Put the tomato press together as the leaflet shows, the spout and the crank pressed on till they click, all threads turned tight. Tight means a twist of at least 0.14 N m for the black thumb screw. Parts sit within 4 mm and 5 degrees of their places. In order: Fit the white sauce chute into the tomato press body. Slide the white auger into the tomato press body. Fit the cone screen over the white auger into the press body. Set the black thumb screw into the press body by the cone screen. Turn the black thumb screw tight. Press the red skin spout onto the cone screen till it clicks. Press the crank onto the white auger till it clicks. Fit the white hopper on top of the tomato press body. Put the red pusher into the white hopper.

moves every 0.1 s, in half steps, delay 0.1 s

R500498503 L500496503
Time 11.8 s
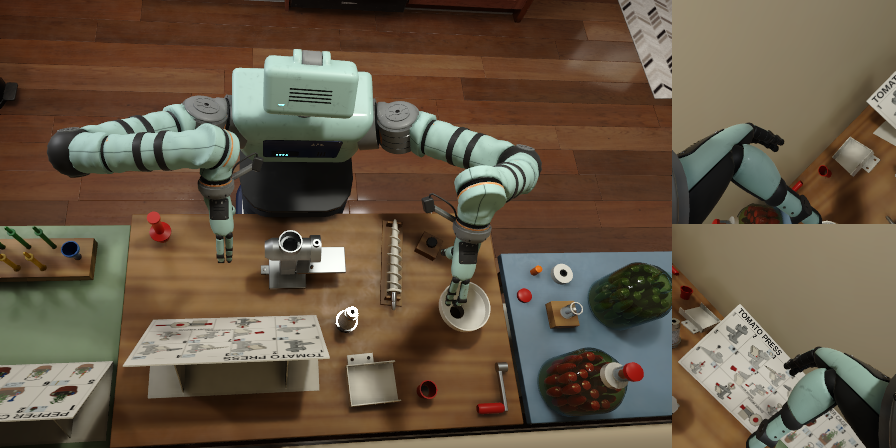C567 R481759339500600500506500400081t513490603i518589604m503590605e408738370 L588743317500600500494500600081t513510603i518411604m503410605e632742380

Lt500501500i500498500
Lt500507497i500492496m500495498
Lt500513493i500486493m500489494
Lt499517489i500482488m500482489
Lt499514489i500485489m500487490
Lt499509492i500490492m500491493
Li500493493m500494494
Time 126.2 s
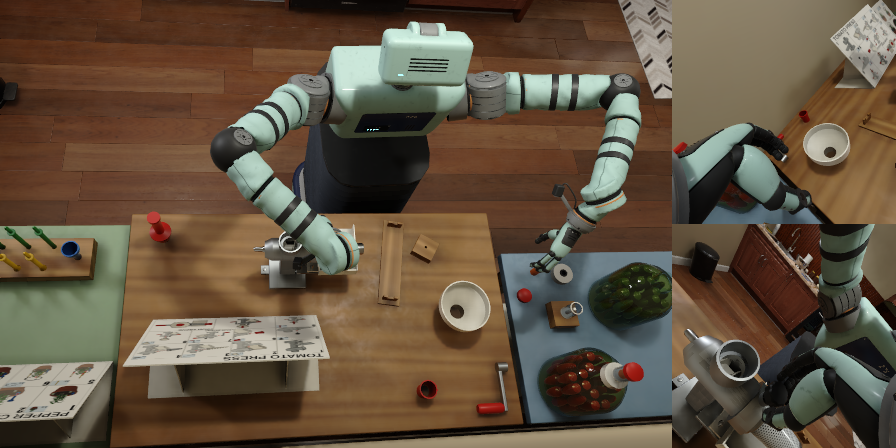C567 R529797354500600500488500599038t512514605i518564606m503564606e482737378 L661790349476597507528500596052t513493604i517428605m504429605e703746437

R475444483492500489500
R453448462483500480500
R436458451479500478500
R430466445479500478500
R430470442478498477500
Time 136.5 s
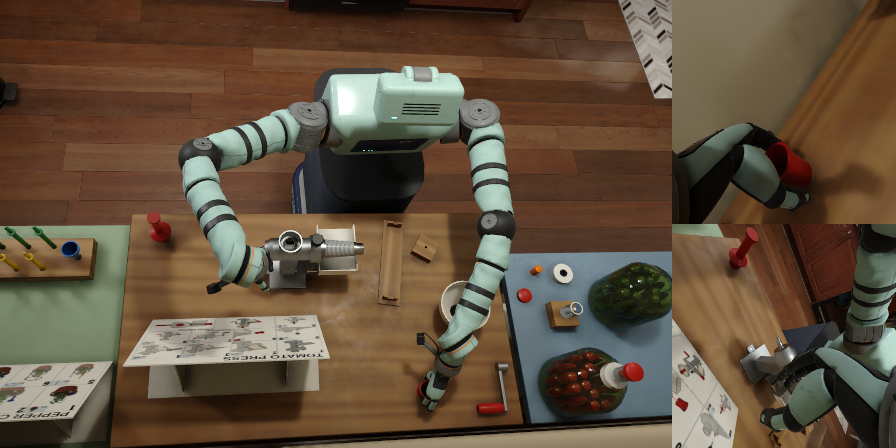C567 R501792327536588469495535593040t512513604i518565606m503565606e463762385 L605852275499600500520500598045t513489604i517432605m504432605e636786364

Lt500496500i500505500m500505500
Lt500496500i500505500m500505500
Lt500496500i500505500m500505500
Lt500496500i500505500m500505500
Lt500501500i501500500m500505500
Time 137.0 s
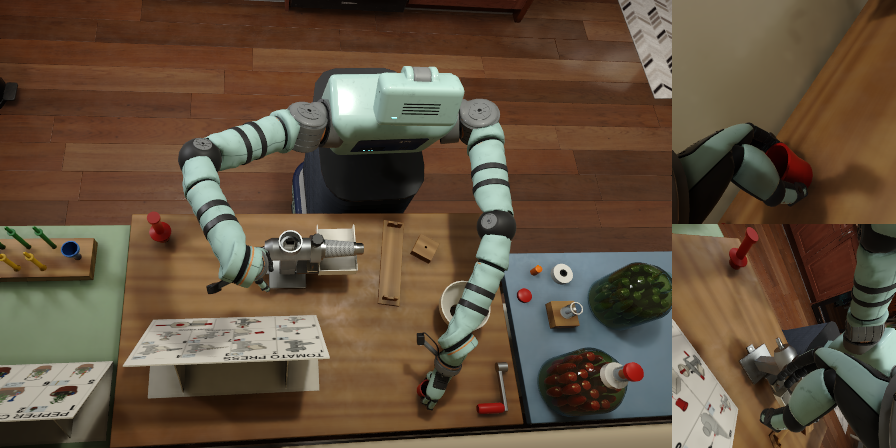C567 R501792327536588469495535593040t512513604i518565606m503565606e463762385 L605852275499600500520500598032t513485605i517439605m504440605e636786364

Lm500505500
Lt500494499i500504499m500501499
Lt501479495i499513497m500504498
Lt502473493i499516496m500506498
Lm500507498
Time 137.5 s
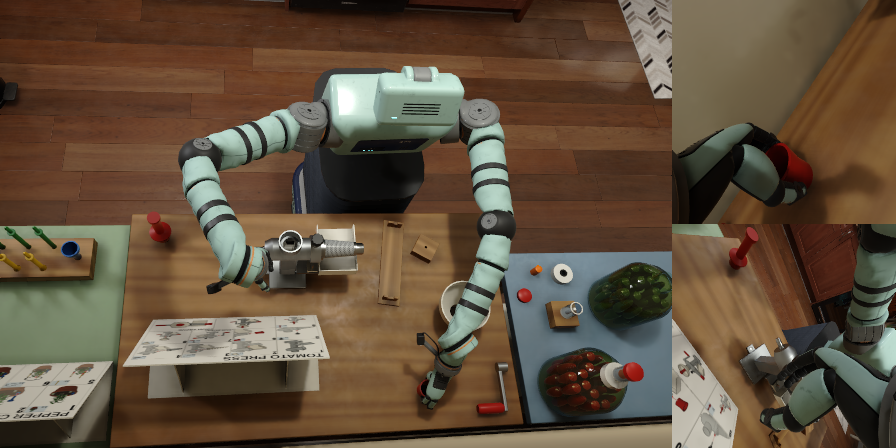C567 R501792327536588469495535593040t512513604i518565606m503565606e463762385 L605852275499600500520500598029t513483604i518441605m504442605e636786364

Lt502475493i500517495m500509497
hold
Lt502475492i499518495
Lt503474492
Lt503476493i498516495m500508497
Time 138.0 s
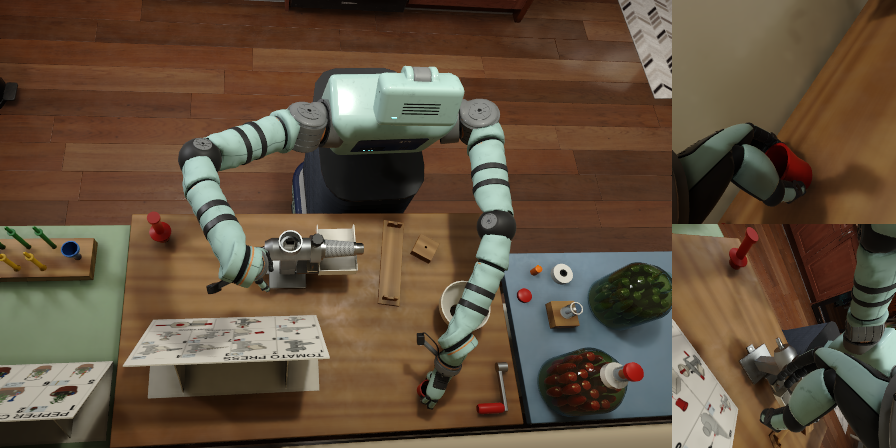C567 R501792327536588469495535593040t512513604i518565606m503565606e463762385 L605852275499600500520500598028t512482604i518441605m503442605e636786364

L501492504
L503476506500500503500
L501458507500500508500
L501436513501498518500e524464505
L502420520502496528500
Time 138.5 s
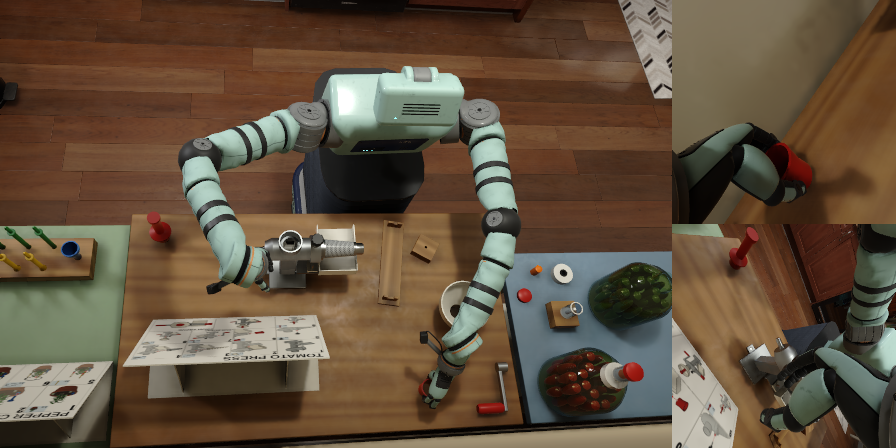C567 R501792327536588469495535593040t512513604i518565606m503565606e463762385 L605844275492600500519501598028t513483604i517441605m503443605e640780365

L499410528504496535500t502475492
L495410535503496538500t502472491i500519494m501509497
L492418547503496538500t503469489i499521493m501510497
L486430561503496538500t503467488i499522492m501511496e562458530
L480446575503496538500e559456535
